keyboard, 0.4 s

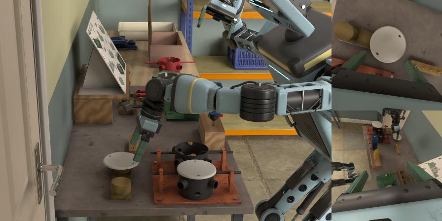R 192 460 2009, -31 64 -70, -92 -40 4, 110. L -80 731 1523, -36 93 -5, -14 1 99, 110. Camera 1630, 1 37 93, 100 -2 0

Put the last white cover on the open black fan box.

L> a7 f23 s3
